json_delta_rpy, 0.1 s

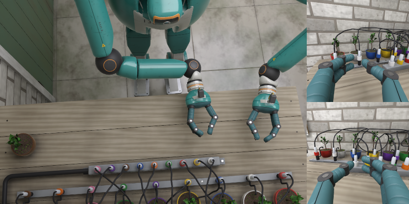R 511 116 88, 100 9 -1, 9 -99 7, 16, tips 0 -17 146, 12 17 147, -12 16 147. L 547 307 103, 97 -26 -2, -26 -96 -6, 16, tips 0 17 145, 12 -16 146, -12 -16 146. Base. Camera 707 -79 1221, -27 2 -96, 8 100 0

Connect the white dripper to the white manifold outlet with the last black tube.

{"right": {"position": {"x": -5.5, "y": -2.6, "z": 5.0}}, "left": {"position": {"x": -8.6, "y": 4.5, "z": 5.5}, "grip": 0.12}}
